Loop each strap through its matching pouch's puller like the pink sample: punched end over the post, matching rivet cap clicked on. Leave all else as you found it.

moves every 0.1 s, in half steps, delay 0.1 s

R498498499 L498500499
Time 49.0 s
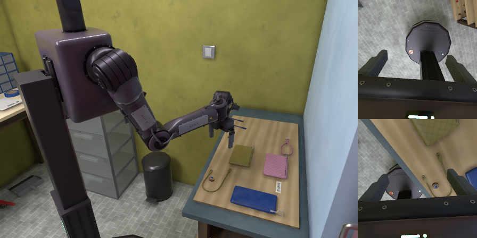C528 R542665497500600500562500421110e473621444 L435656525500600500562500421110e355619489

R497498501
R499494508501496498500
R500488523504492495500
R502482541507488492500
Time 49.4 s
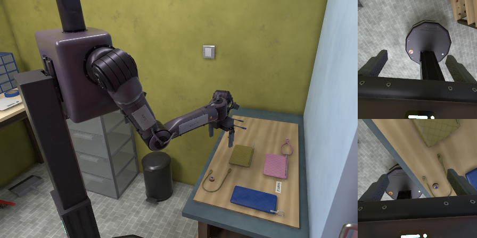C528 R542664499501600501564500423110e474621445 L435656525500600500562500421110e355619489

R502474556508482488500
R501466570510476484500
R495460585513470481500
R491454597514466479500
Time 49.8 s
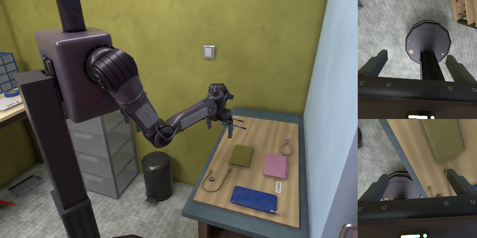C528 R543657515512599510577497436110e477619447 L435656525500600500562500421110e355619489

R482450606514462479500
R471446613516456478500
R458444614517452476500e532474524
R446446612515450476500e536470523
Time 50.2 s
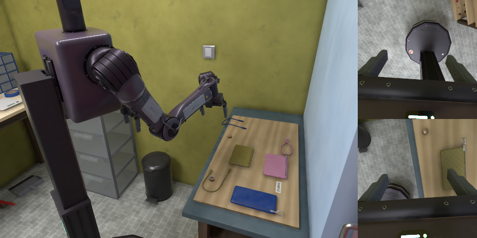C528 R537646540523594526592488464110e484614452 L435656525500600500562500421110e355619489

R434452608511446476500e536466525 L499498497
R425460599509442475500e534464525
R416470587506440477500e534464523
R411482572504440478500e534460523
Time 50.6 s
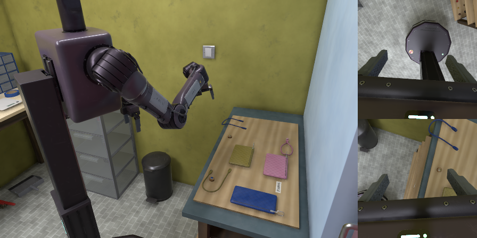C528 R521637562525587543596471504110e491606458 L435656525500600500562500421110e355619489

R410494557499440478500e534458523
R414508540496442482500e533456522
R420522523493444485500e531454520
R430530507492448487500e531452515
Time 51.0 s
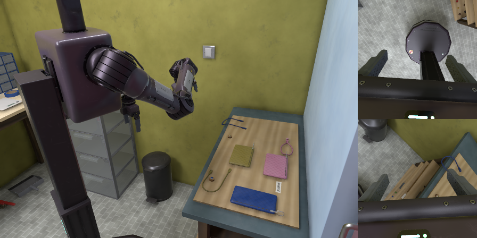C528 R502639573517585549579458545110e498597462 L435656525500600500562500421110e355619489

R441538492489452490500e529452514
R454544480486456493500e527452514
R469548468484460497500e526452511
R486550457482466498500e525452509
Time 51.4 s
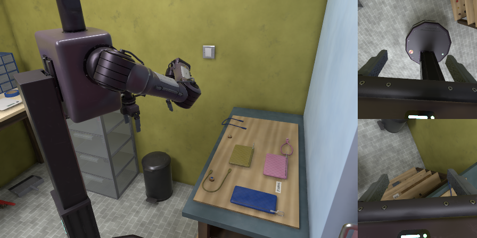C528 R492649569506589544556460573110e504586465 L435656525500600500562500421110e355619489

R500550447479472499500e520454509
R513548439477476498500e519454507
R526542433477480498500e518456504
R533538429477486500500e516458503
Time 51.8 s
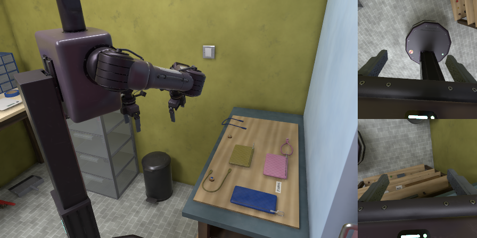C528 R494660557501596529540473587110e509576465 L435656525500600500562500421110e355619489

R540532429477490500500e511462504
R545524433477492498500e508468503
R546516436479494499500e508468503
R542512441481498500500e506470500
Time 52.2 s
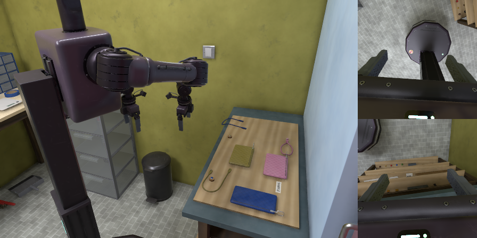C528 R504666542500599513534488593110e512569465 L435656525500600500562500421110e355619489

R540506446485500499500e507474505
R535504455487500500500e504480501
R528500463489500500500e501486503
R520498473492500499500e499488502
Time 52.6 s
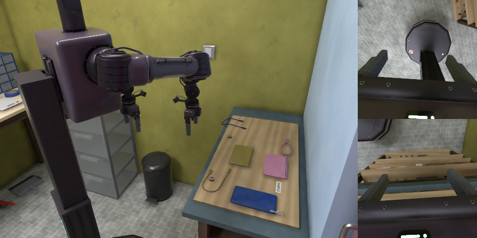C528 R512668532500600502534498594110e513564465 L435656525500600500562500421110e355619489

R510498482
R503500491498500499500
hold
hold
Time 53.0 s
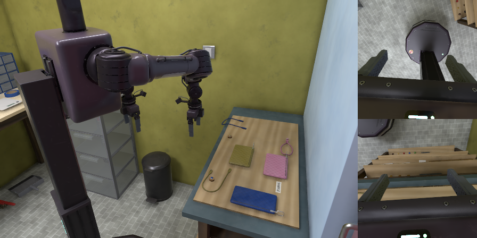C528 R514668530500600500534500594110e514563465 L435656525500600500562500421110e355619489

hold
hold
R497498497
R495496496
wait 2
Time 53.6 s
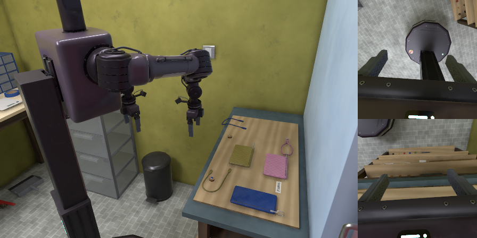C528 R514667530500600500534500594110e514563464 L435656525500600500562500421110e355619489

hold
B502501499
B506503497
B512506495
B519508493
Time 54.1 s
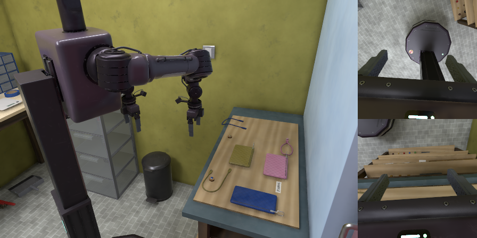C528 R515667530500600500535500594110e515563466 L436656526500600500561500421110e357619492

B525511490
R501502503 B530514487
B535516485
B539517484
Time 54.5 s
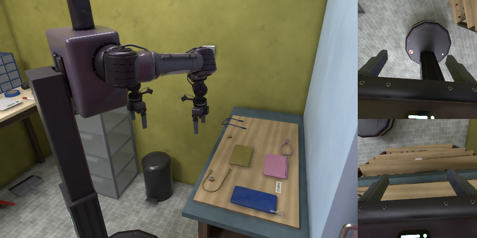C528 R524668539500600500538500592110e522563475 L445656537500600500559500419110e365619506

B543518482
B546520481
B548521480
B550522479
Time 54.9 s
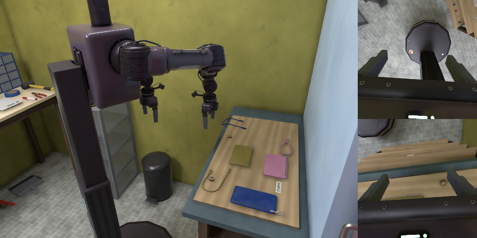C528 R538667550500600500543500590110e534563487 L460656553500600500554500416110e378619528

B552523478
B552523478
B551522479
B549521480
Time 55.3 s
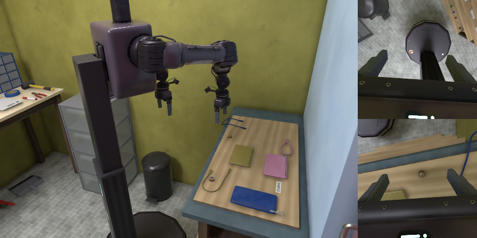C528 R557668564500600500549500587110e548563500 L479656571500600500548500412110e395619551

B547521480
B545520481
B541518483
B537517484
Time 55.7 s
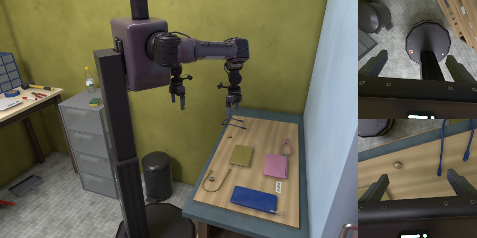C528 R576668575500600500555500584110e561562511 L498656588500600500542500409110e412619571

B533515486
B528512488
B522510491
B516508493
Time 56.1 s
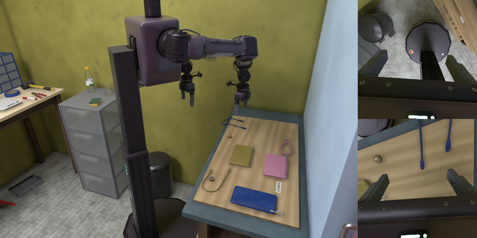C528 R586668581500600500558500582110e569562517 L509656596500600500539500408110e422618583

B510505496
hold
hold
hold
